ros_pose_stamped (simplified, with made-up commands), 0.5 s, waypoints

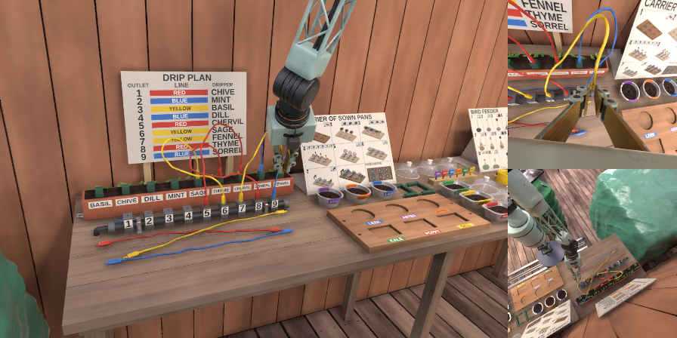R 282 -789 179, -23 -53 -82, -96 24 12, 11. Base. Camera 774 166 602, -35 -85 -38, -93 36 6
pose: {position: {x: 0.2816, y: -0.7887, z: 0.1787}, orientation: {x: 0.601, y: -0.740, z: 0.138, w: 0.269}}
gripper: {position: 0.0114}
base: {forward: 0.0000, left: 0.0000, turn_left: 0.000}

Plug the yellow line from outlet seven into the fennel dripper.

pose: {position: {x: 0.2260, y: -0.8738, z: 0.1530}, orientation: {x: 0.616, y: -0.726, z: 0.198, w: 0.235}}
gripper: {position: 0.0000}
base: {forward: 0.0001, left: 0.0001, turn_left: 0.000}
